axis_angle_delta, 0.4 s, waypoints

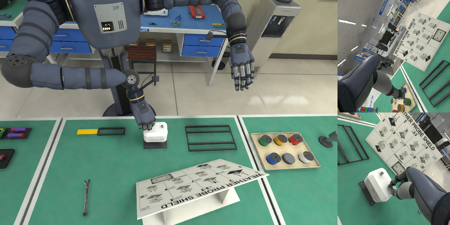R 549 -8 155, 0 0 -100, 99 12 0, 0, tips 7 40 124, 24 53 126, 6 45 70, -10 42 62, -21 40 56. L 610 347 347, 42 10 -90, -77 56 -30, 92, tips 15 6 124, 21 -101 125, 4 -100 126, -12 -101 122, -27 -97 106. Camera 901 -137 763, -50 32 -80, 45 89 8

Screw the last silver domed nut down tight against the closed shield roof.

right position: 0.0 0.0 0.0; gripper: 0.0; thumb: 1.0 0.5 -0.1; index: -0.4 -0.6 -0.3; middle: 0.0 0.0 -0.1; ring: 0.0 0.0 0.0; little: 0.0 0.0 0.0
left position: 0.0 0.0 0.0; gripper: 9.1; thumb: 0.0 0.0 0.0; index: 0.0 0.0 0.0; middle: 0.0 0.0 0.0; ring: 0.0 0.0 0.0; little: -0.1 -0.3 -0.1
